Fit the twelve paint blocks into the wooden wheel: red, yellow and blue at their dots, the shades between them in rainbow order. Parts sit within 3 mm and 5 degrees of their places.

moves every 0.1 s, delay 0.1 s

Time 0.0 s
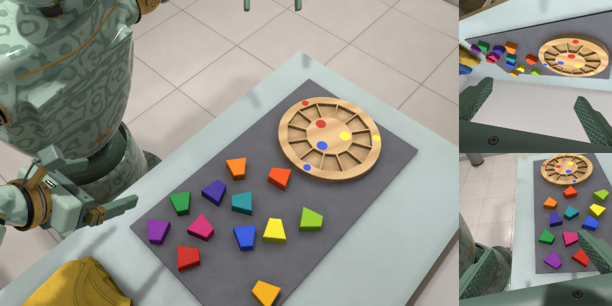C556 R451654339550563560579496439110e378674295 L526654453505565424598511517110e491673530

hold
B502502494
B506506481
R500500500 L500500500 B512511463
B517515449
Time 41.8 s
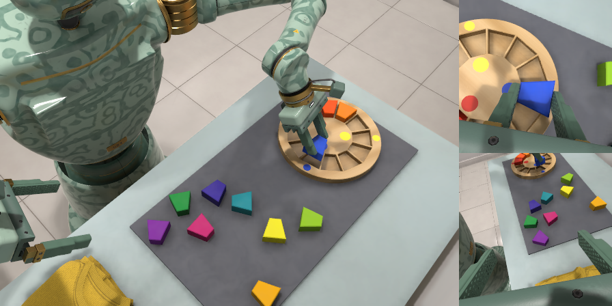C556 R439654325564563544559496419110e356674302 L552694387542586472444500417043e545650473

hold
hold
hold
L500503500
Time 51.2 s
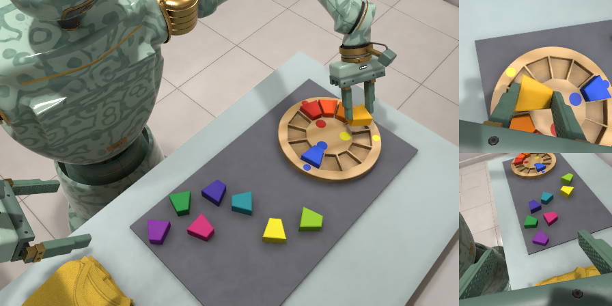C556 R439654325564563544559496419110e356674302 L577690407520584450407500462043e534650497

L506512511500494500500
L502509504
L500505500
L499502500
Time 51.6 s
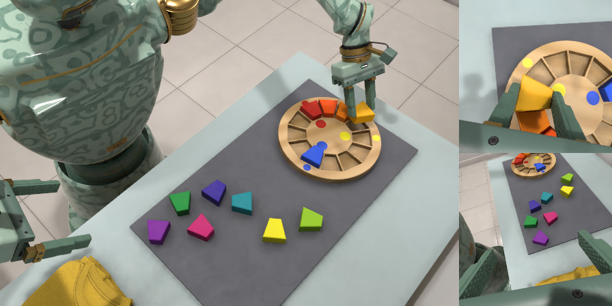C556 R439654325564563544559496419110e356674302 L580694411523584452410500456043e531649500

hold
hold
hold
L500502500
L500506501
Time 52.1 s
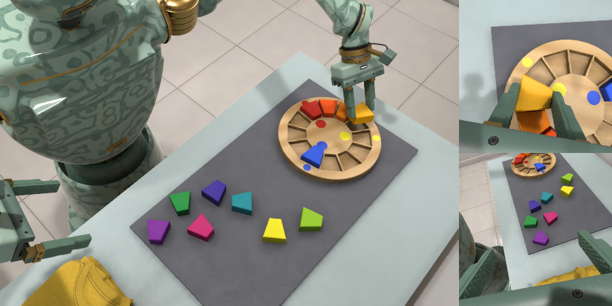C556 R439654325564563544559496419110e356674302 L580695411523584452410500456043e531649500

L500510501
L499512500
L499512500500499499500
L499511500
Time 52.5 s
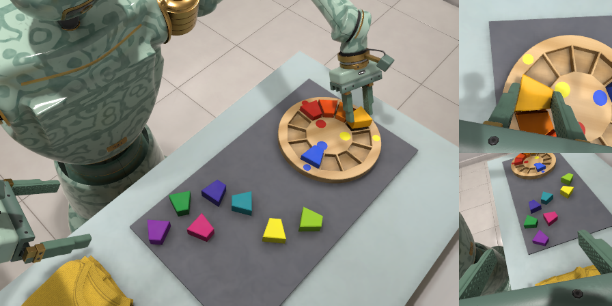C556 R439654325564563544559496419110e356674302 L580700411524584452410500456043e531650500

L500509501500500500500
L500507501
L500504500
hold
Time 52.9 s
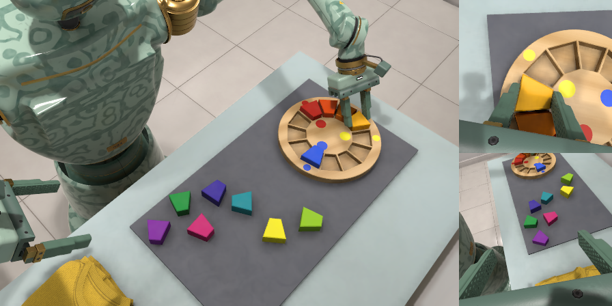C556 R439654325564563544559496419110e356674302 L580704411524584452410500455043e532650500

hold
hold
L499500500500500500517
hold
hold
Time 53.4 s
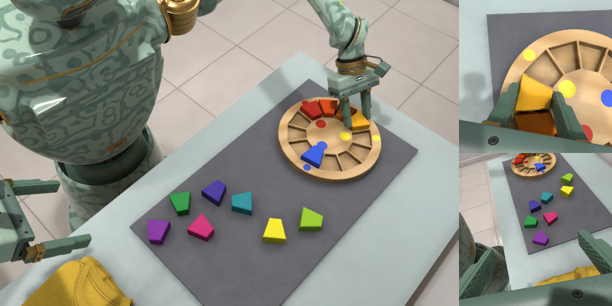C556 R439654325564563544559496419110e356674302 L580704411524584452410500455059e532650500

hold
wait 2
L500495500
L500489500500501500500
L497480499500505500500
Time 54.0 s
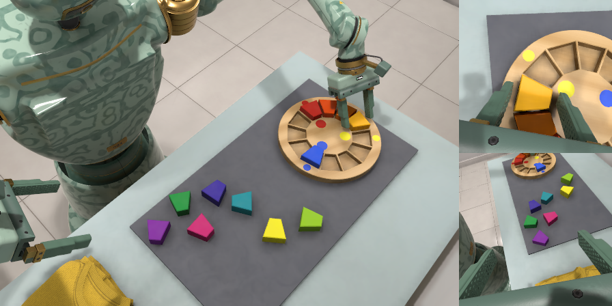C556 R439654325564563544559496419110e356674302 L580703411524584452410500456060e532650500

L493474496500509500500
L484477489501512500500
L475486481501513500500
L466494475501513500500
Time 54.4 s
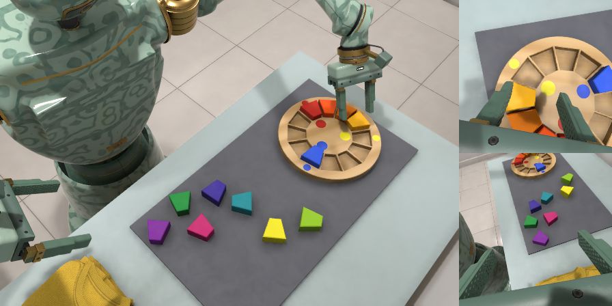C556 R439654325564563544559496419110e356674302 L575693407517585450405500469060e532650499

L460498471500513500500
L457500469500513501500
L457500469501513501500e514502481
L457500469501513500500
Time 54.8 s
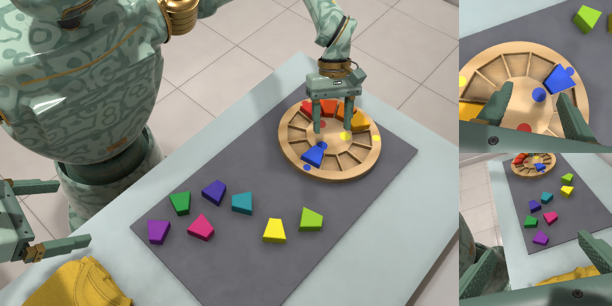C556 R439654325564563544559496419110e356674302 L558693394506585448401500488060e536651494

L457498468500513500500
L457500469500513501500
L457500469501514500500
L457500469501514500500
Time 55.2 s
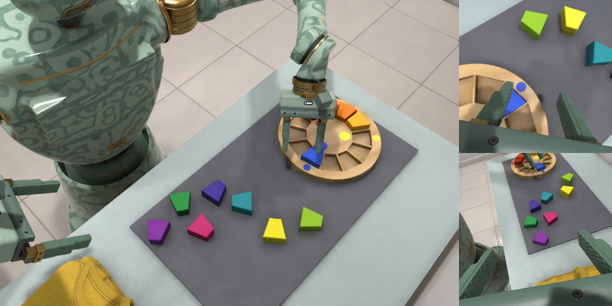C556 R439654325564563544559496419110e356674302 L539693380496586449400500508060e542652482

L457499470500513500500
L458499470500513500500e509500458
L458499470500513500500
L458500469500513500500
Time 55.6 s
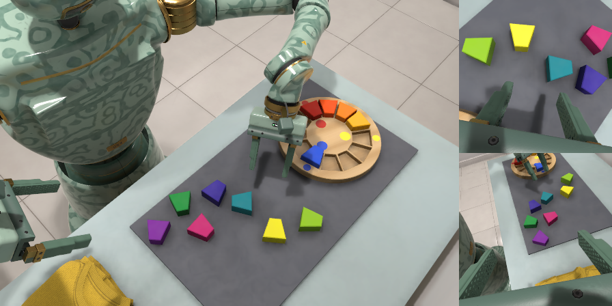C556 R439654325564563544559496419110e356674302 L520693367487587452404501528060e547654464

L457501470501513500500
L457502470500513500500
L459504471500513500500
L465507475500513500500
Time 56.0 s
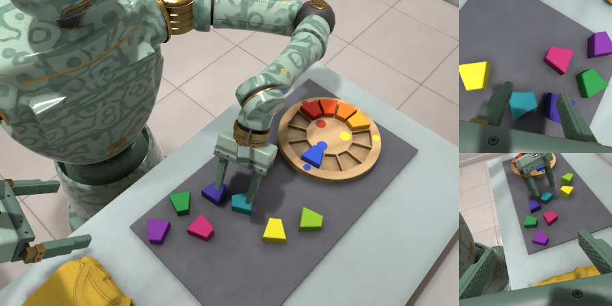C556 R439654325564563544559496419110e356674302 L501694353478587456411501547060e548655443

L472508481500512500500
L482506488500509500500
L490503495500506500500
L496501499499503500500
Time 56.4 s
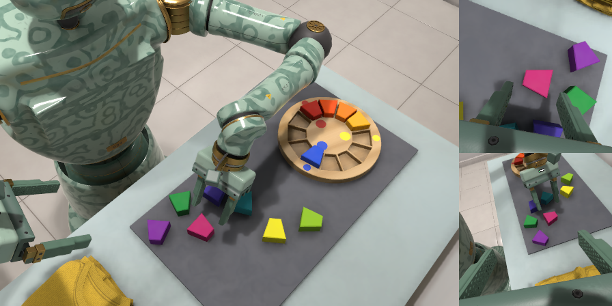C556 R439654325564563544559496419110e356674302 L491697345471588462420500560060e544657428

hold
L501499500500500500500
hold
hold
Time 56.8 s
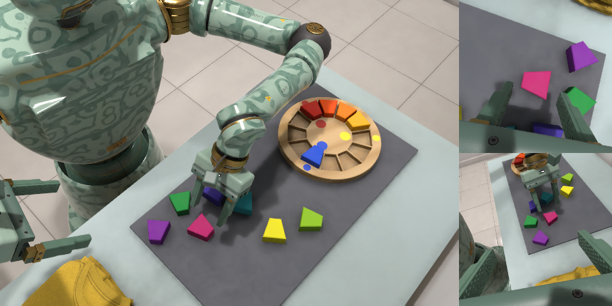C556 R439654325564563544559496419110e356674303 L490697345471588462421500561060e544658427

L498504499
L496509496
L495513494
L494515494
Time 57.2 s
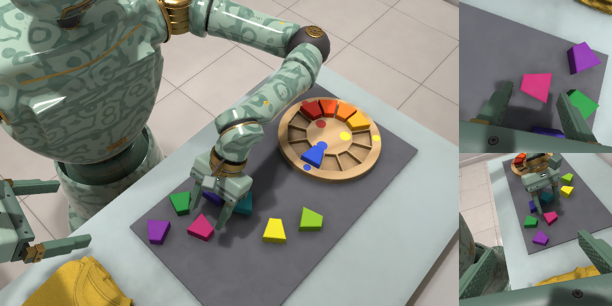C556 R439654325564563544559496419110e356674303 L489700344471588462421500561060e543659426

L495514494
L496511495
L497507497
L498503499
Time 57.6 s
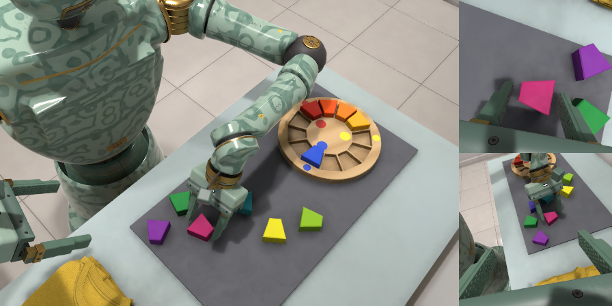C556 R439654325564563544559496419110e356674302 L487706341471588462421500561060e542663423

hold
hold
L500500501500500500475
hold
hold
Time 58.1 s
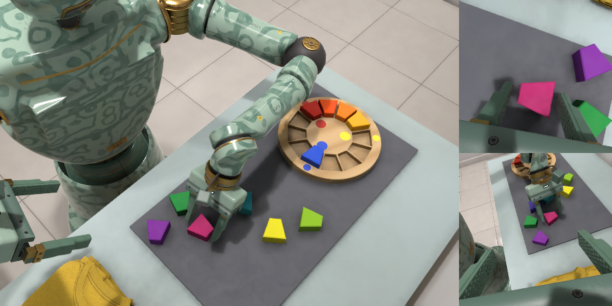C556 R439654325564563544559496419110e356674303 L487707341471588462421500561049e542663423

hold
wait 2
L500495500
L500488501
L503477505
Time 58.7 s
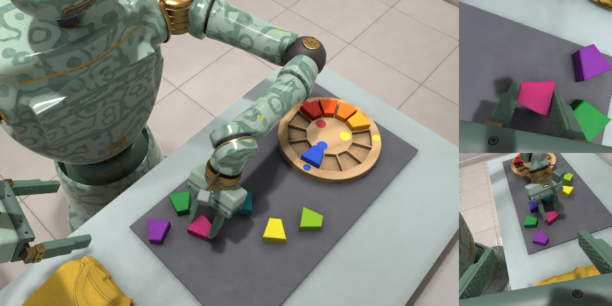C556 R439654325564563544559496419110e356674303 L487705341471588462421500561043e542663423

L508469510500499500500
L515468520
L523473529500499500500
L529484537
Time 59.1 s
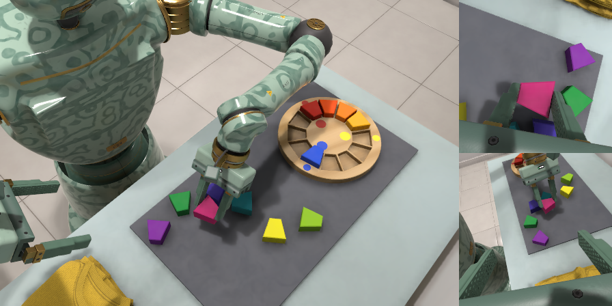C556 R439654325564563544559496419110e356674303 L492693347471587461420501560043e544656428

L532494541
L534498543501499500500
L534500543
L534500543
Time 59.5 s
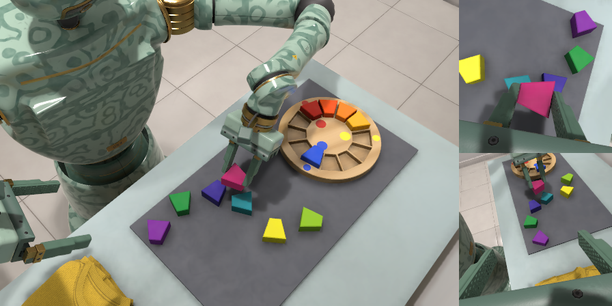C556 R439654325564563544559496419110e356674303 L507690365472587460419501559043e548654450

L534500543501499500500
L534500543
L534501544500499500500
L535501544
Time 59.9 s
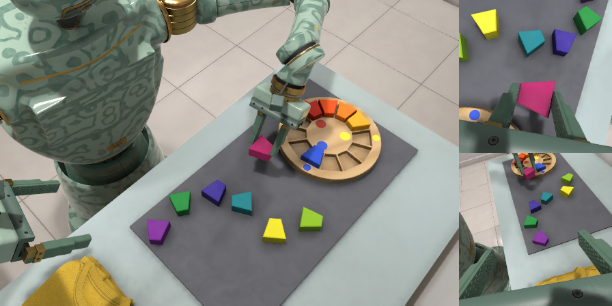C556 R439654325564563544559496419110e356674303 L522690384472588460419501558043e545653473

L535500543
L534500542501499499500
L533501541
L529504536501499500500
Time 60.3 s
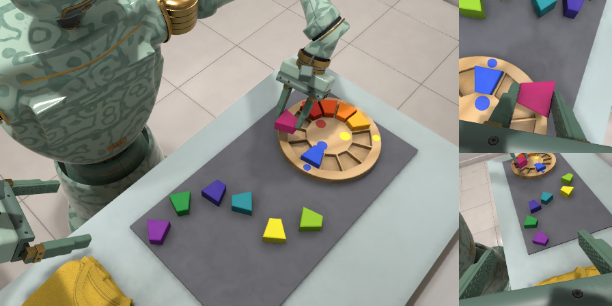C556 R439654325564563544559496419110e356674303 L537690402473588460418501557043e537651492

L523507529
L514510519500499500500
L507511510
L503508504
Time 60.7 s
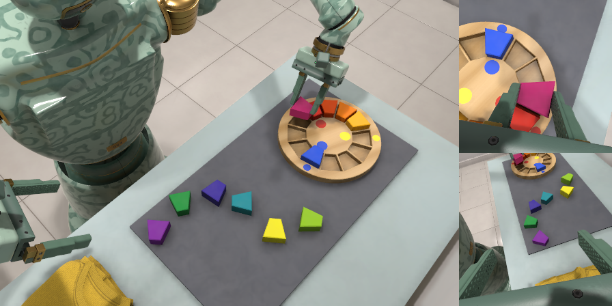C556 R439654325564563544559496419110e356674303 L545693413474588460417501556043e531648501

L501504501
hold
hold
hold
L499503500
